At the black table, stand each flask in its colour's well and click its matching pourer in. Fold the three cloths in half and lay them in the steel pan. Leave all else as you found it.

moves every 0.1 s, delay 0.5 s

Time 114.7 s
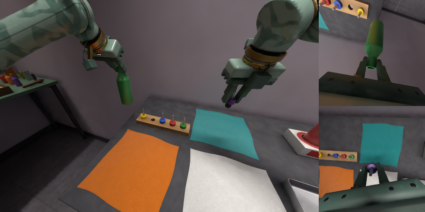C534 R563550324502597526600499495027e611512262 L466535362520576561405500531026e397523294

B495440491
B494437491
B494435490
B494433490
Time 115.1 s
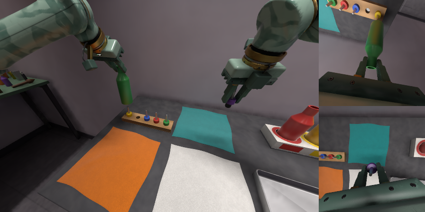C534 R563550324502597526600499495027e610512262 L466535362520576561405500531026e396523294

B494432490
B493433490
B493433490
B494434490
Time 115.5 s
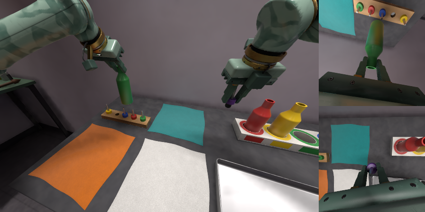C534 R562550324502597526600499496027e609512262 L465535362520577561405500531026e395523294

B494436490
B495439491
B495442492
B495446492
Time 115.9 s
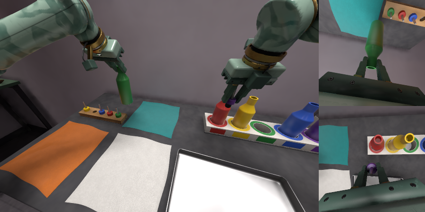C534 R562550324502597526600500496027e609512262 L465535362520577561405500531026e394523294

B495451492
B496456493
B497462495
B497468496
